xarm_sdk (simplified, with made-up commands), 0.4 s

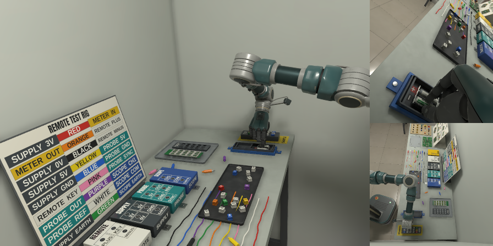R -65 -526 31, -1 0 -100, 97 25 -1, 0, tips 15 38 125, 16 58 126, 6 44 71, -10 41 62, -22 40 57. Base. Camera 1039 26 561, -70 -64 -32, -64 76 -10
arm.set_servo_cartesian([-65.5, -525.8, 31.5, -179.6, 0.1, 104.3])
arm.set_gripper_position(0)
arm.move_thumb(14.9, 37.6, 124.8)
arm.move_index(15.7, 57.7, 126.3)
arm.move_middle(6.4, 43.7, 70.6)
arm.move_ring(-10.2, 41.0, 62.5)
arm.move_little(-21.7, 39.9, 56.9)
base.move(0.0, 0.0, 0.0)

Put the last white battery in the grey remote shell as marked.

arm.set_servo_cartesian([-63.7, -525.0, 32.4, -179.6, 0.1, 104.3])
arm.move_thumb(15.2, 39.4, 124.4)
arm.move_index(15.7, 57.0, 125.7)
arm.move_middle(6.3, 43.6, 71.2)
arm.move_ring(-10.3, 41.2, 62.2)
arm.move_little(-21.3, 39.9, 56.9)
base.move(0.1, 0.1, 0.0)
